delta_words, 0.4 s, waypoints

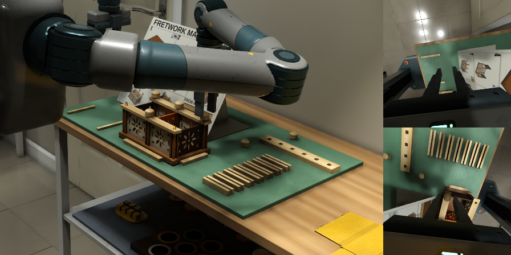R 65 605 1596, 0 100 0, -68 0 -73, 39. L -227 582 1900, 0 100 0, 74 0 67, 36. Camera 747, 2 38 92, 100 -5 0

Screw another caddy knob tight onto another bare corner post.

R right 44 up 12 away 21 ccw 30 open 2 L left 1 tipaway 0
